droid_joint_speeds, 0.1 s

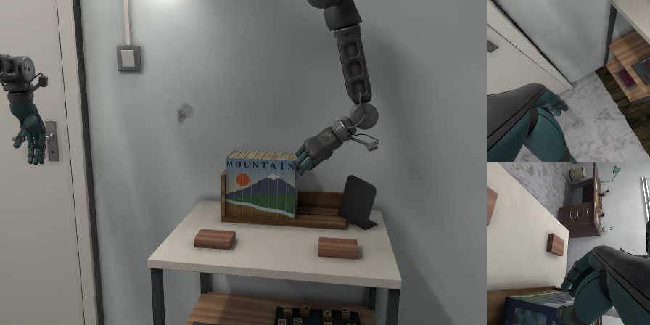R joints 25 74 -124 64 -152 -66 118, 103 -519 184, 62 27 -73, -45 89 -5, 22, tips 15 28 125, 24 65 125, 6 65 126, -10 40 66. L joints -40 18 -6 127 12 -81 1, 171 241 246, -55 11 -83, -80 23 56, 96, tips 15 12 123, 21 -106 124, 4 -106 125, -13 -107 122. Torso joints 716. Base. Camera -1154 -115 507, 96 -17 -23, -18 -98 0

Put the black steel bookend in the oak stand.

[-0.02, 0.01, -0.01, -0.02, 0.01, -0.03, -0.01, 0.77, 0.000, 0.000, 0.000, 0.000, 0.000, 0.000, 0.000, 0.000, 0.000, 0.000, 0.000, 0.000, -0.03, -0.01, -0.03, 0.00, -0.02, 0.02, 0.01, 0.00, 0.000, 0.000, 0.000, 0.000, 0.000, 0.000, 0.000, 0.000, 0.000, 0.000, 0.000, 0.000, 0.000, -0.019, -0.033, 0.00]
